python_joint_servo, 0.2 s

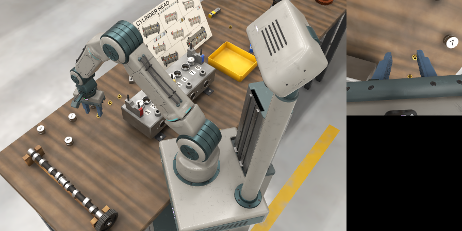R joints 45 39 -3 106 3 35 -111, 396 -363 122, -1 1 -100, 88 -48 -2, 45. Torso joints 594. Base. Camera 278 610 1312, -13 -59 -80, -98 21 0
arm.servo_j([0.790, 0.687, -0.044, 1.856, 0.048, 0.616, -1.933])
arm.gripper.move(0.045)
torso.move(0.594)
base.move(0.000, 0.000, 0.000)

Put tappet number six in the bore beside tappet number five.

arm.servo_j([0.832, 0.789, -0.053, 1.701, 0.054, 0.660, -1.929])
